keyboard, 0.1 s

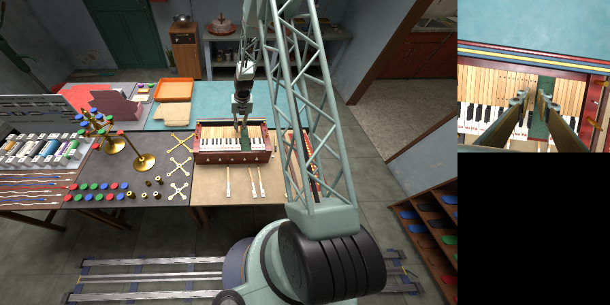R 73 822 795, 0 100 0, 100 0 2, 22. Base. Camera 1000, 0 81 59, 100 0 0

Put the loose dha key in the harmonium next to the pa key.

> a2 r5 s7
